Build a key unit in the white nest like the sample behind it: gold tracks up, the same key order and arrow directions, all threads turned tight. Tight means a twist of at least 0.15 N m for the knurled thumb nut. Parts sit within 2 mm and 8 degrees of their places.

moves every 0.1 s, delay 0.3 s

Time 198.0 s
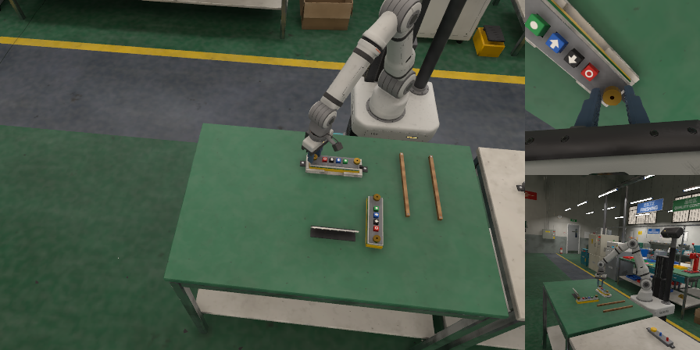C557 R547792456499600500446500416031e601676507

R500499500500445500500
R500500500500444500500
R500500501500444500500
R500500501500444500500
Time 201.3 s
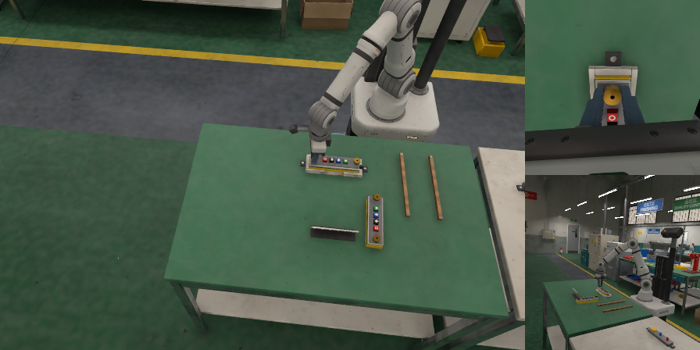C557 R547792457499600500520500598023e601676507

R500500499500556500500
R500500499500556500500
R500500499500556500500
R500500499500556500500
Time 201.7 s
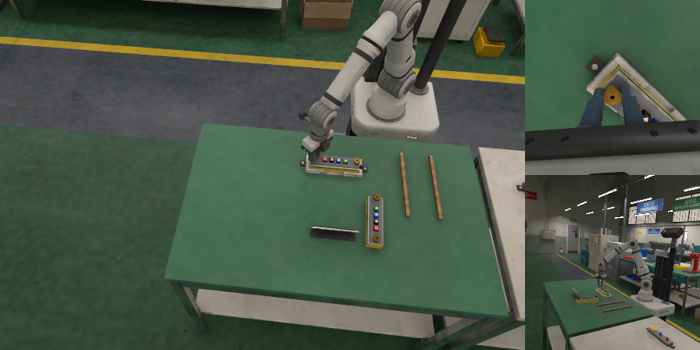C557 R547792457499600501586500550023e601676507

R500500499500556500500
R500500499499556500500
R500500499499556500500
R499500499500556500500
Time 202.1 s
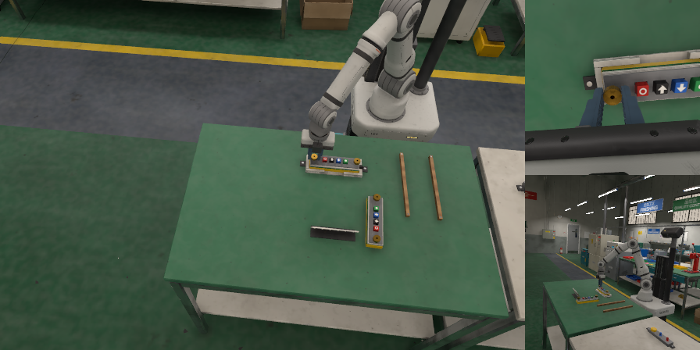C557 R547792457499600501595501469023e601676507

R499500499500556500500
R500500499500555500500
R500500500499555500500
R500500500499556500500
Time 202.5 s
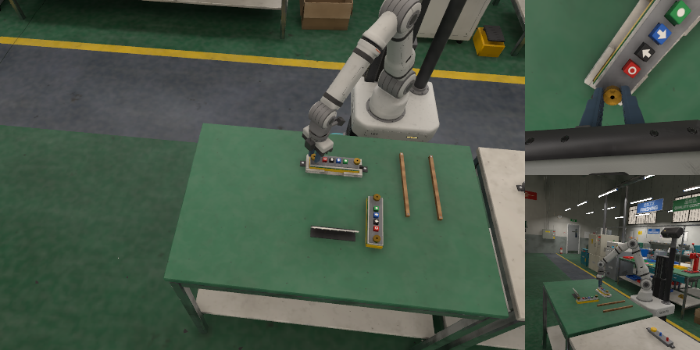C557 R547792457500600501541501409023e601676507

R500500499500556500500
R500500499500556500500
R500500500500556500500
R500500500500556500500
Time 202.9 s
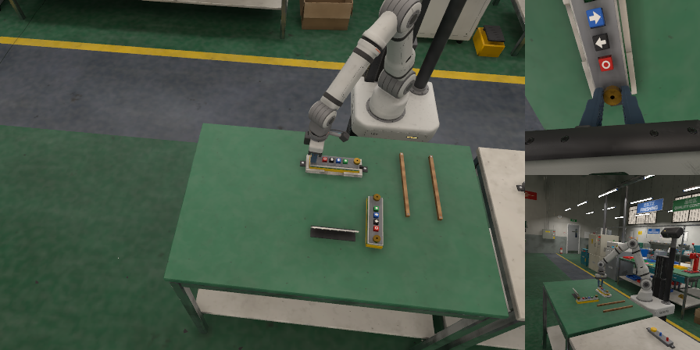C557 R547792457500600501460500408023e601676507

R500500500500556500500
R500500500500556500500
R500500500500556500500
R500500500500556500500
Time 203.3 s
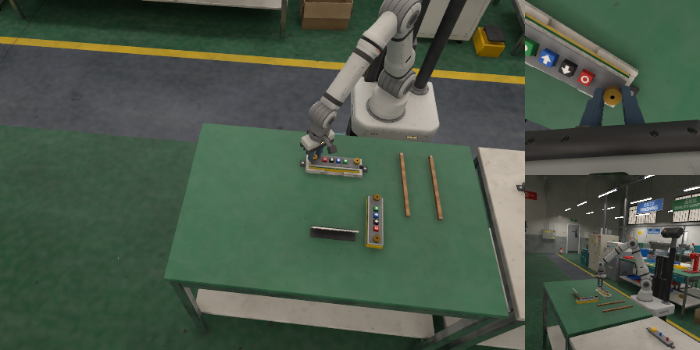C557 R547792457500600500405500468023e601676507

R500500500500552500510
R500500500500533500508
R500500500500512500500
hold
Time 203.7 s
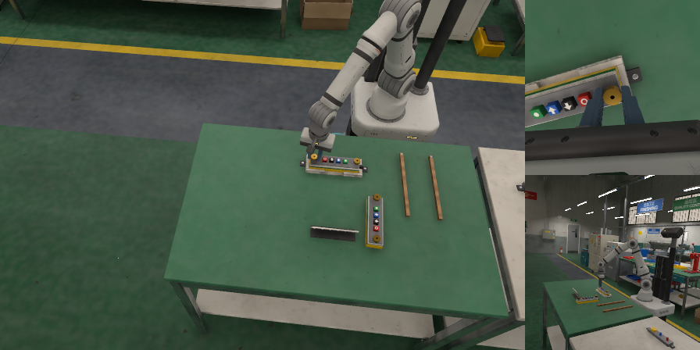C557 R547792457499600500412499547023e601676507

R500500500500496500500
R500500500500477500500
R500500500500456500500
R500500500500446500500
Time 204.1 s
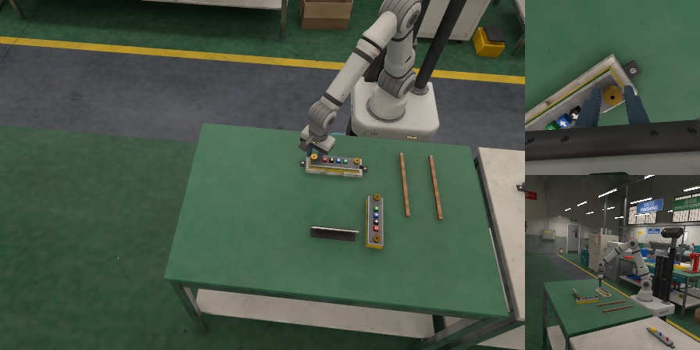C557 R547792457499600500416499555031e601676507

R500500500500444500500
R500500500500444500500
R500499500500444500500
R500499500500444500500
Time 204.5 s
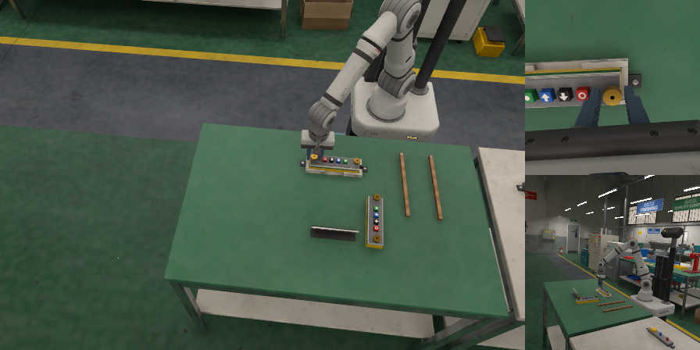C557 R547792457499600500401499485031e601676507

R500500500500444500500
R500500500500444500500
R500500500500444500500
R500500500500444500500
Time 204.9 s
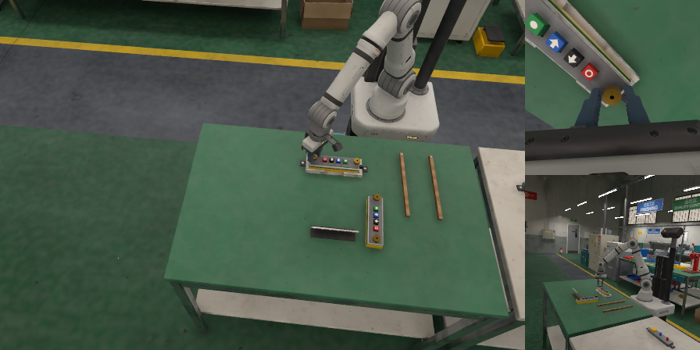C557 R547792456499600500445500416031e601676507

R500500500500444500500
R500500500500444500500
R500499500500445500500
R500499500500445500500
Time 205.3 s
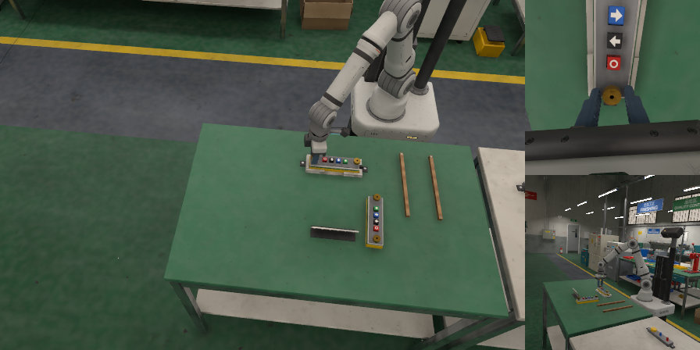C557 R547792456499600500526500403031e601676507

R500500500500444500500
R500500501500444500500
R500500500500444500500
R500500500500444500500
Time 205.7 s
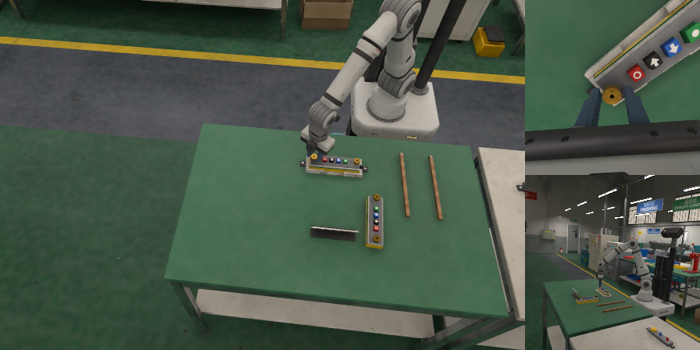C557 R547792456500600500589500454031e601676507

R500500500500444500500
R500500500500444500500
R500499500500444500500
R500500500500444500500
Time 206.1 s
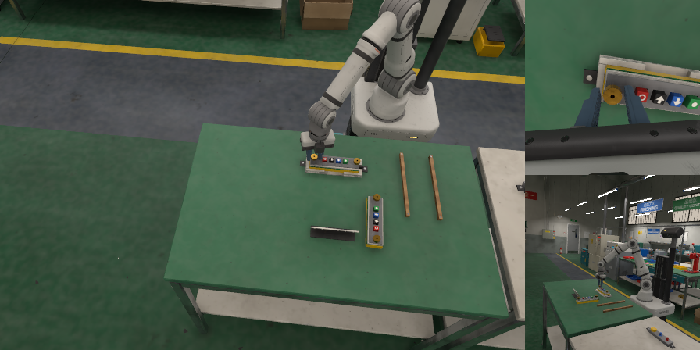C557 R547792456500600500594500535031e601676507

R500500500500444500500
R500500500500444500500
R500499500499444500500
R500499500499444500500
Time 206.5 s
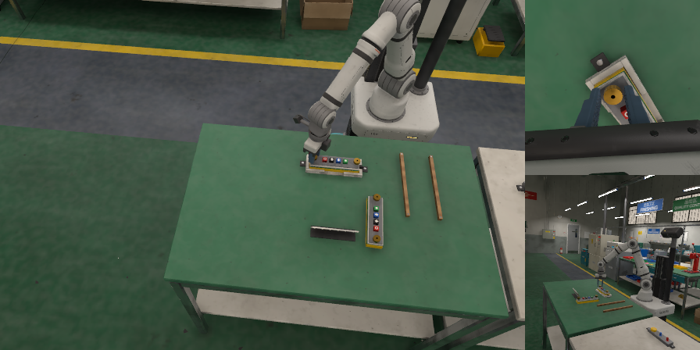C557 R547792456500600501536499593031e601676507

R500500501500448500500
R500500500500468500500
R500500500500489500500
hold
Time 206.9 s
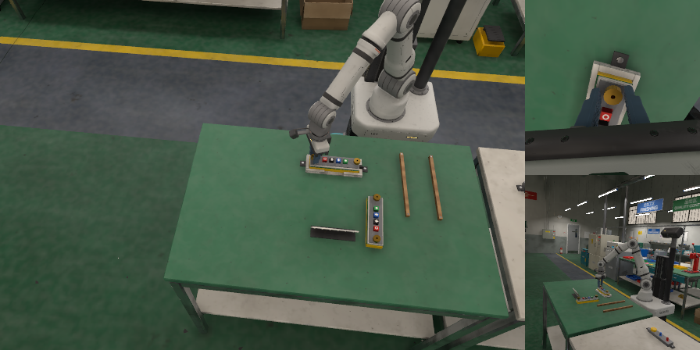C557 R547792457500600501457499590031e601676507

R500500500500500500469
hold
hold
hold
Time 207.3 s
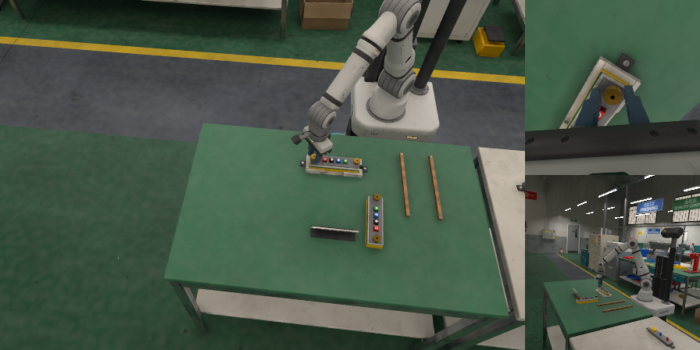C557 R547792457500600501448499585031e601676507

hold
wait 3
R500500500500523500500
R500500500500547500500
R500500500500555500500
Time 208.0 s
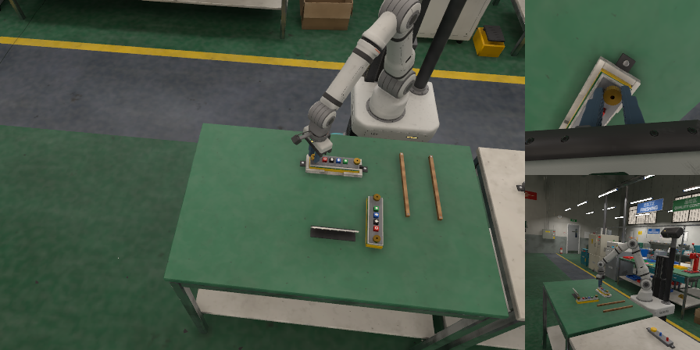C557 R547792457500600501448499585023e601676507

R500500500500555500500
R500500500500556500500
R500500499500556500500
R500500499500556500500
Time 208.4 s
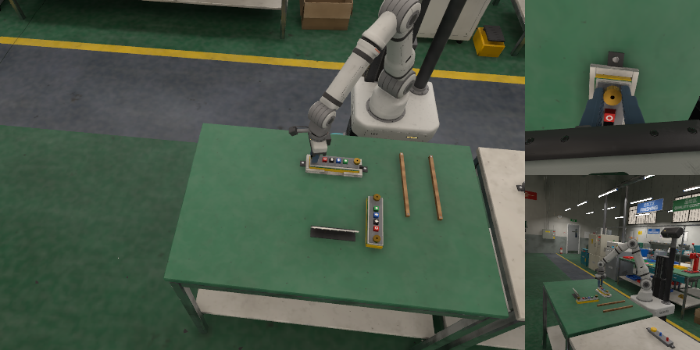C557 R547792457500600500510500600023e601676507

R500500499500556500500
R500500499500556500500
R500500499500556500500
R500500499500556500500
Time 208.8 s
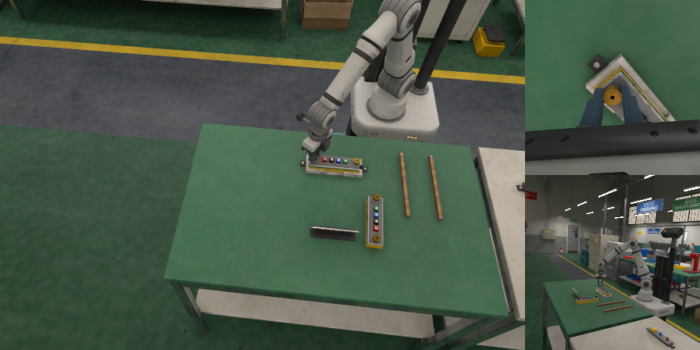C557 R547792457500600500581500559023e601676507

R500500499500556500500
R500500499500556500500
R500501499500556500500
R500501499500556500500
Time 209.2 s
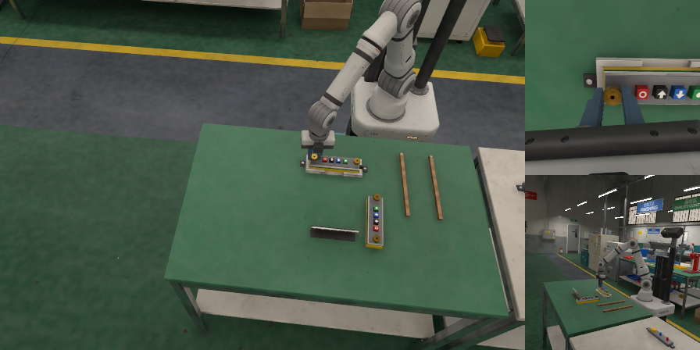C557 R547792457499600500598501480023e601676507

R499500499499556500500
R499500499499556500500
R499500499500556500500
R500500499500556500500
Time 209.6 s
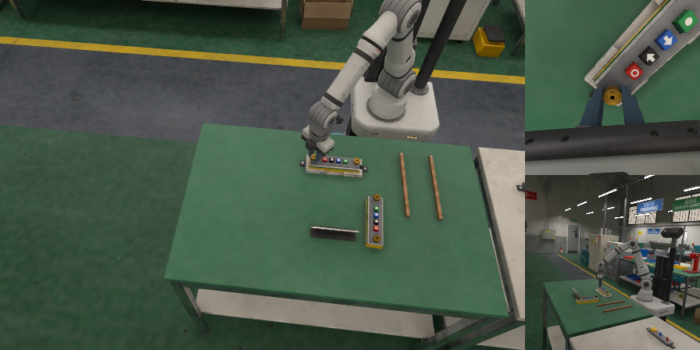C557 R547792457499600501550501414023e601676507

R500500500499556500500
R500500500499555500500
R500500500500555500500
R500500500500556500500
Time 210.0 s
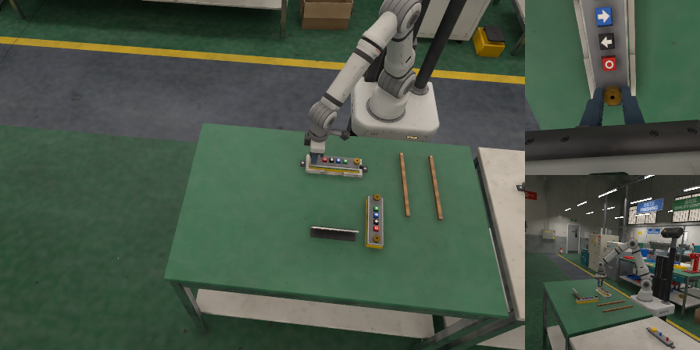C557 R547792457499600501469500405023e601676507

R500500500500556500500
R500500500500556500500
R500500500500556500500
R500500500500556500500
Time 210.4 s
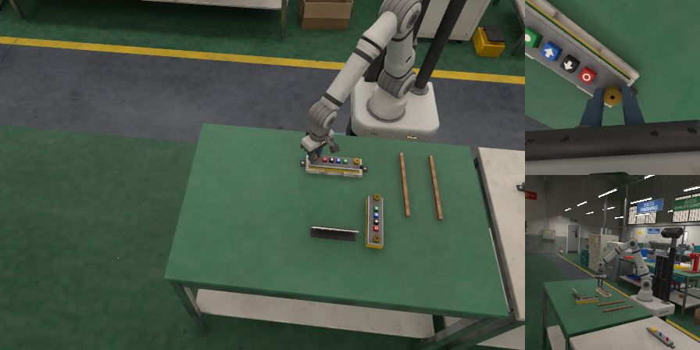C557 R547792457499600500409500458023e601676507

R500500500500552500510
R500500500500533500508
R500500500500512500500
hold
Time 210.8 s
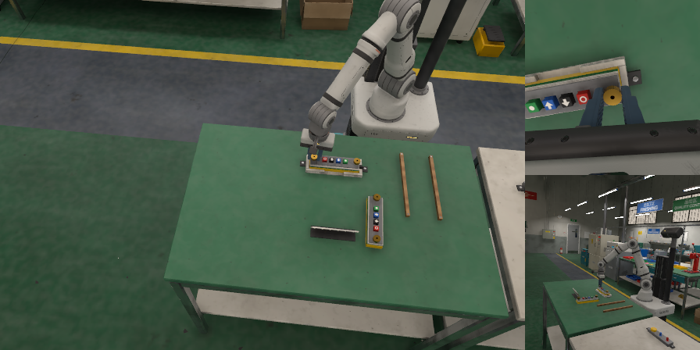C557 R547792457500600500408499539023e601676507

R500500500500496500500
R500500500500477500500
R500500500500456500500
R500500500500446500500
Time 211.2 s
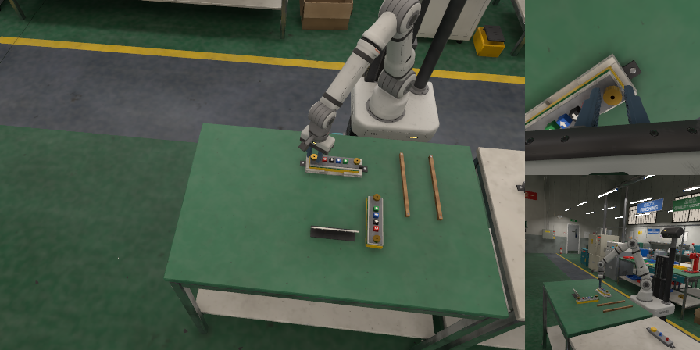C557 R547792457500600500417499556031e601676507

R500500500500444500500
R500500500500444500500
R500500500500444500500
R500499500500444500500
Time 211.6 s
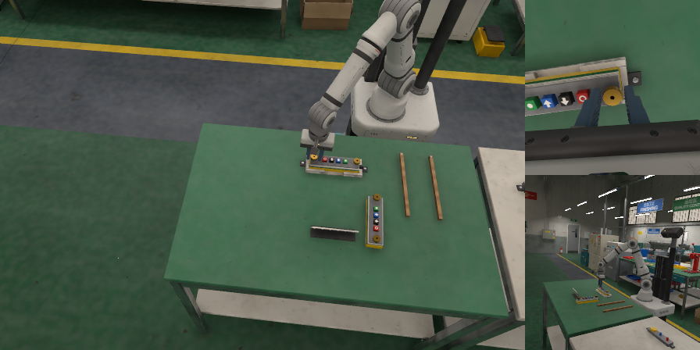C557 R547793457499600501400499495031e601676507

R500499500500444499500
R500500500500444499500
R500500500500444500500
R500500500500444500500
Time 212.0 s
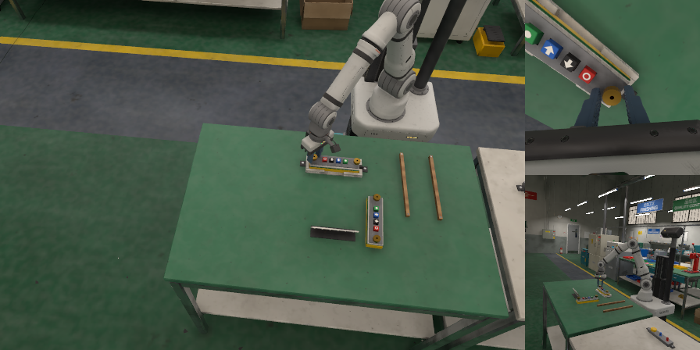C557 R547792456499600500437500422031e601676507

R500500500500444500500
R500500500500444500500
R500499500500445500500
R500499500500445500500
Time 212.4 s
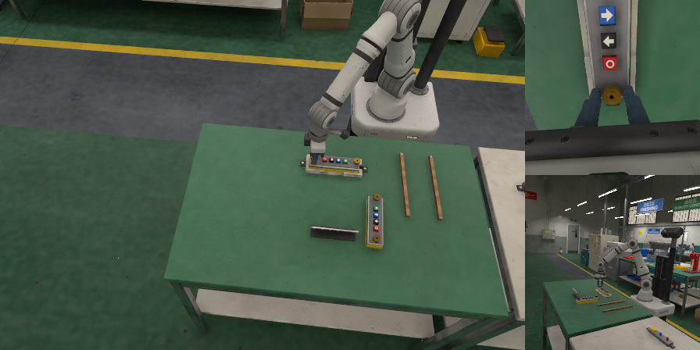C557 R547792456500600501516501401031e601676507

R500500500500444500500
R500500501500444500500
R500500501500444500500
R500500500500444500500
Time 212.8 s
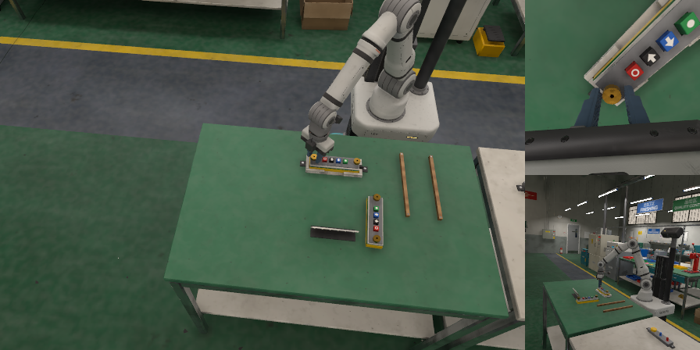C557 R546792456499600500584501445031e601676507

R500500500500444500500
R500500500500444500500
R500500500500444500500
R500500500500444500500
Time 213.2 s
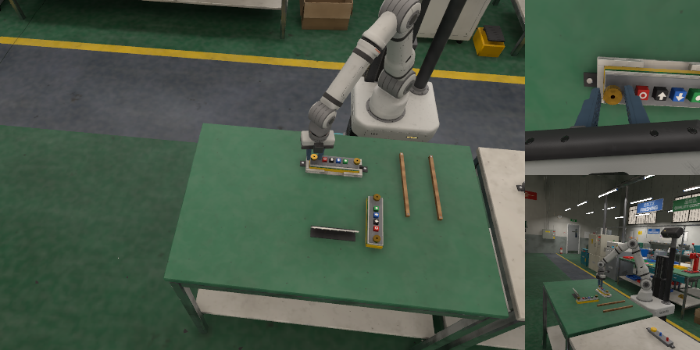C557 R547792457499600500597501525031e601676507

R500500500500444500500
R500499500500444500500
R500499500500444500500
R500500500500445500500
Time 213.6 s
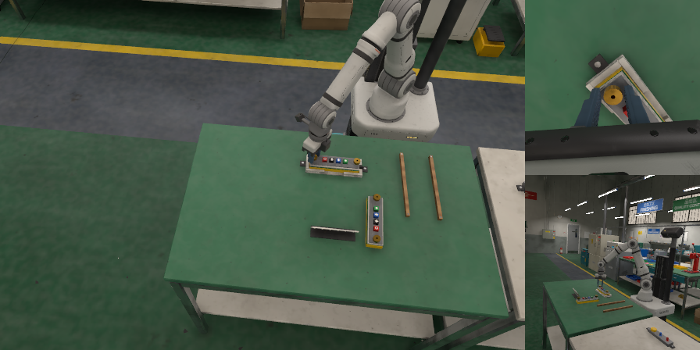C557 R547792457500600500546500589031e601676507

R500500500500448500500
R500500500500467500500
hold
hold
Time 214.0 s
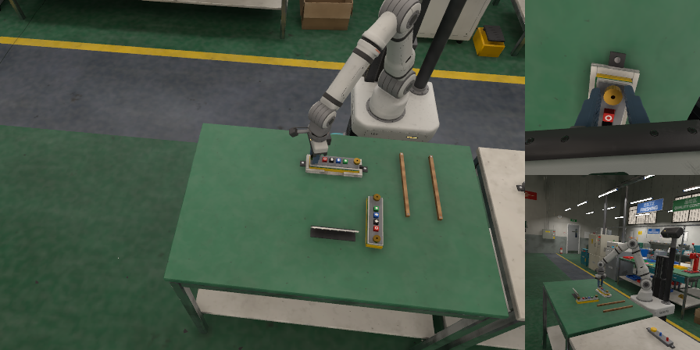C557 R546792457499600501466499594031e601676507

R500500500500500500469
hold
hold
hold
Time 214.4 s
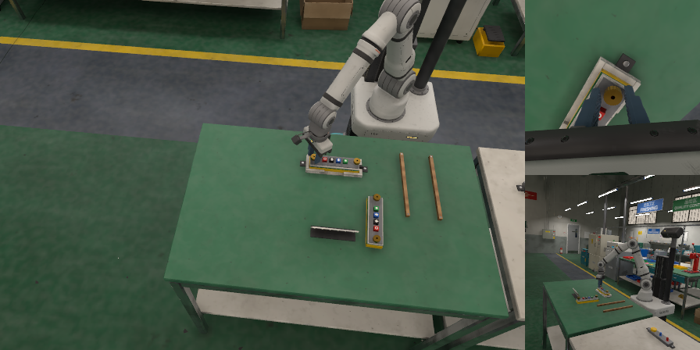C557 R546792456499600501448499585031e601676507

hold
hold
R500500500500523500500
R500500500500547500500
R500500500500555500500
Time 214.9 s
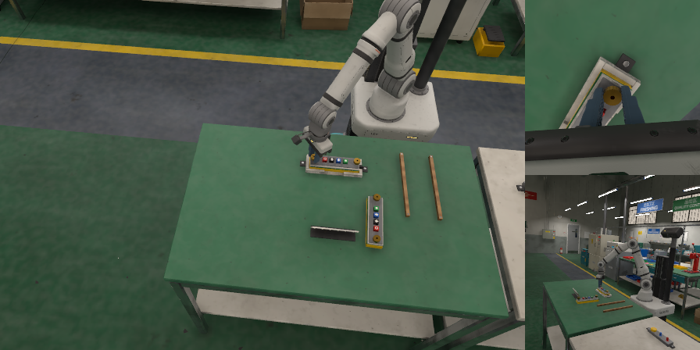C557 R546792457499600501448499585023e601676507

R500500500500556500500
R500500500500556500500
R500500499500556500500
R500500499500556500500
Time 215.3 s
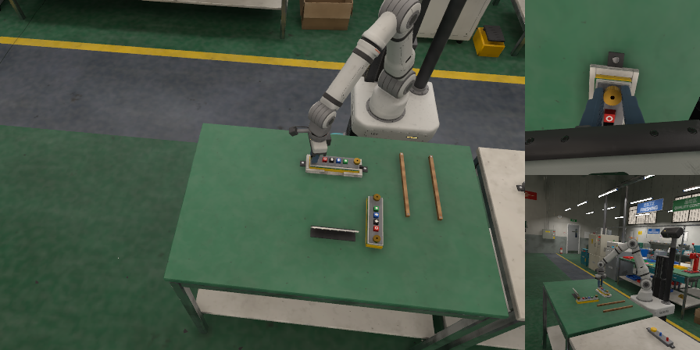C557 R546792457500600500510500600023e601676507

R500500499500556500500
R500500499500556500500
R500500499500556500500
R500500499500556500500
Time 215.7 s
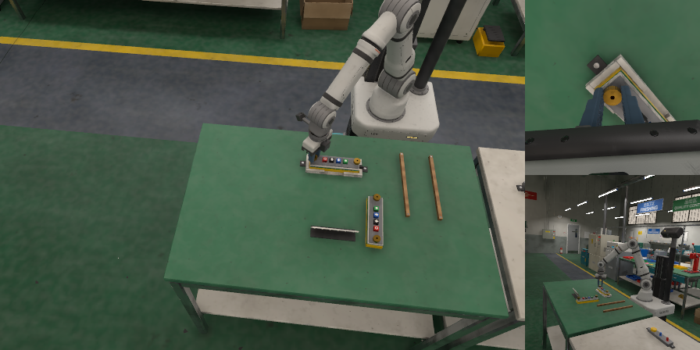C557 R547792457500600501581500559023e601676507

R500500499500556500500
R500500499500556500500
R499500499499556500500
R499500499499555500500
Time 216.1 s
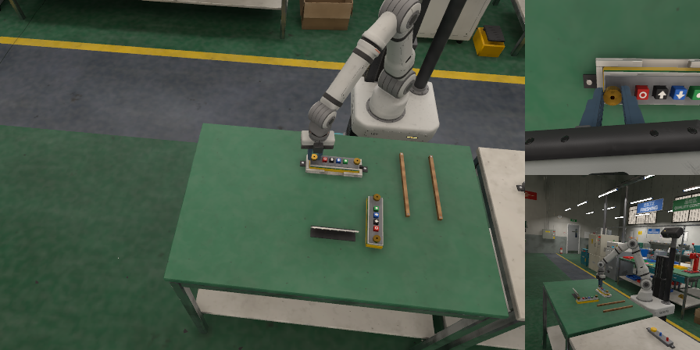C557 R547792457500600501598500479023e601676507

R499500499500556500500
R499500499500556500500
R499500499500556500500
R499500499500556500500
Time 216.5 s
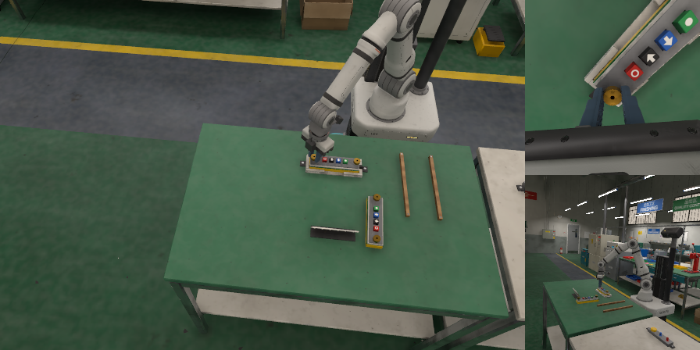C557 R547793457500600500551501414023e601676507

R499500500500556500500
R499500500500556500500
R499500500500556500500
R499500500500556500500
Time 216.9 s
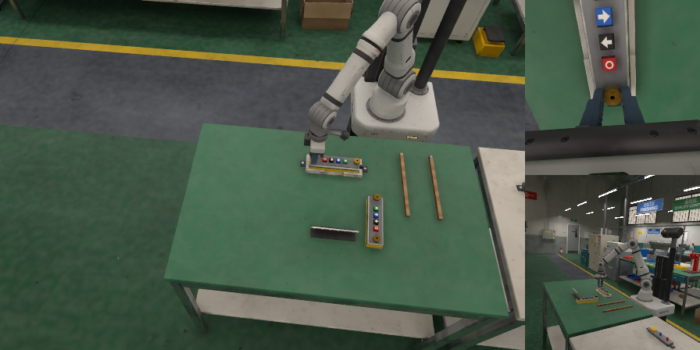C557 R547793457500600501470500405023e601676507

R500500500500556500500
R500500500500556500500
R500500500500556500500
R500500500500556500500
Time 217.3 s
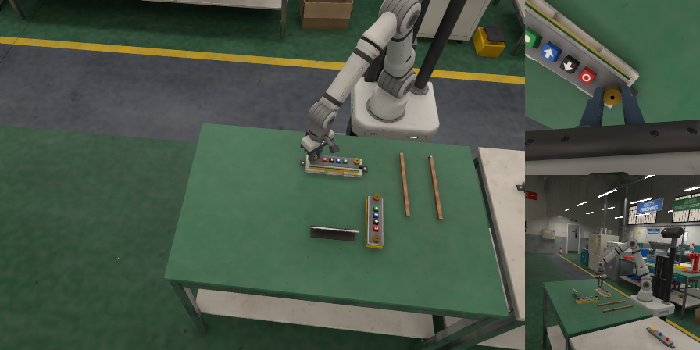C557 R547793456500600500409500459023e601676507

R500500500500552500510
R500500500500532499508
R500500500500512499500
hold
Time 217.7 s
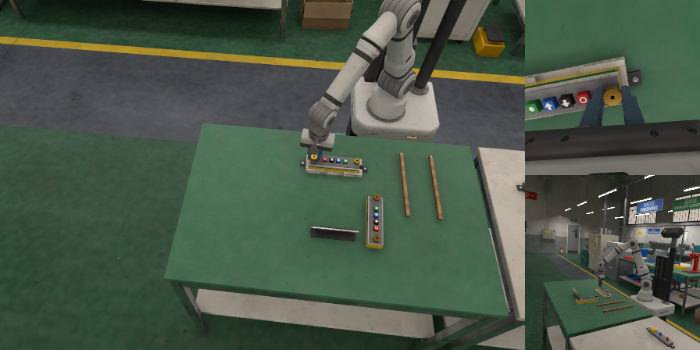C557 R547793456499600500408499540023e601676507

R500500500500496500500
R500500500500476500500
R500500500500455500500
R500500500500446501500
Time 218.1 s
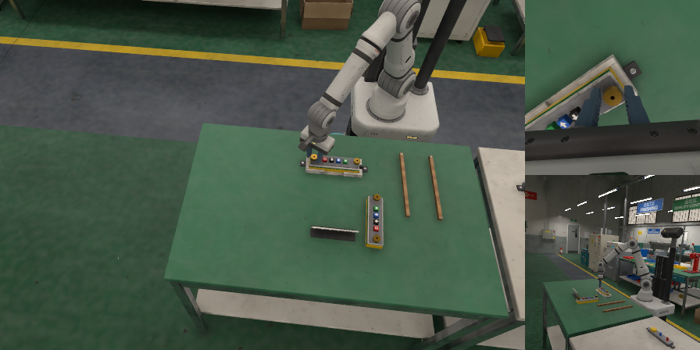C557 R547793456500600500417500556031e600676507

R500500500500445501500
R501499500500444500500
R500499500500444499500
R500500500500444500500
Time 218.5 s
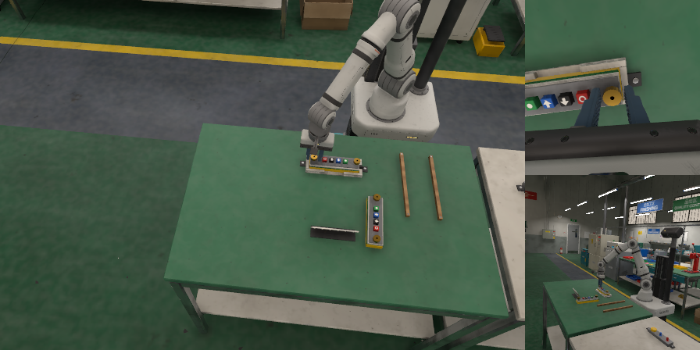C557 R546793456499600500400499495031e601676507

R500500501500444500500
R500500500500444500500
R500500500500444500500
R500500500500444500500
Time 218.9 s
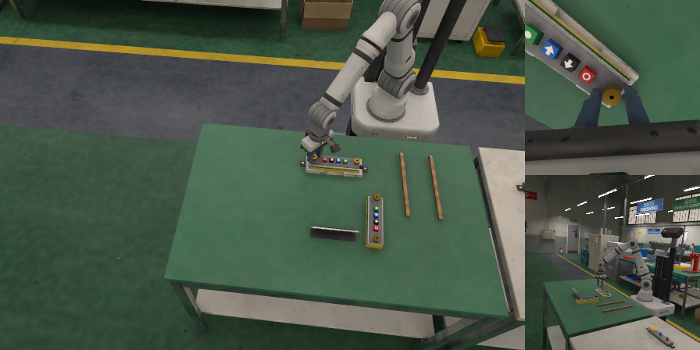C557 R547793456499600500437500422031e601676507

R500499500500444500500
R500500500500444500500
R500500500500445500500
R500500500500445500500
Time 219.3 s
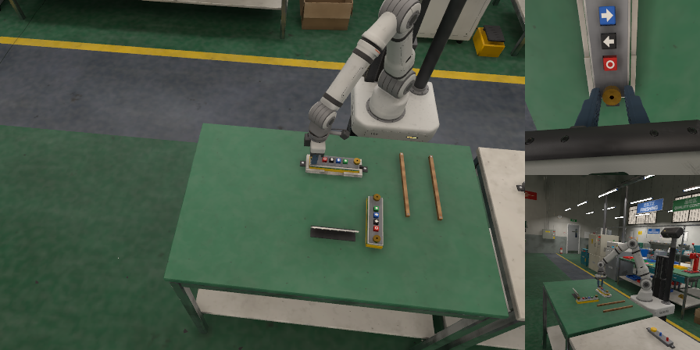C557 R547793456499600500516500401031e601676507

R500500500500444500500
R500500500500444500500
R500500500500444500500
R500499501500444500500
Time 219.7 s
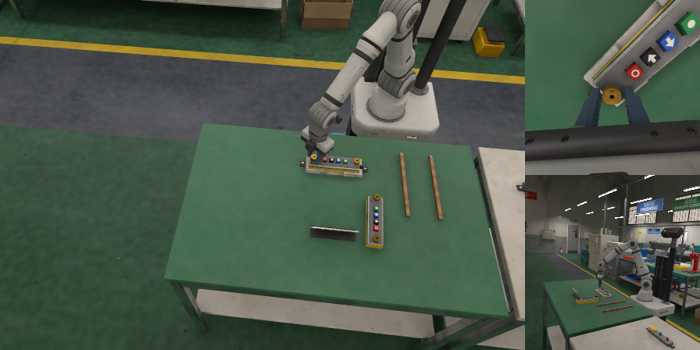C557 R547793456499600500584501445031e601676507

R500499501500444500500
R500500500500444500500
R500500500500444500500
R500500500500444500500
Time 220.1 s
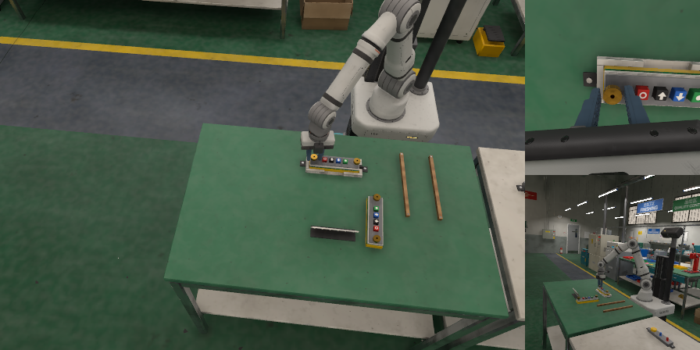C557 R547793457500600500597500526031e601676507

R500500500500444500500
R500500500500444500500
R500500500500444500500
R500499500499445500500
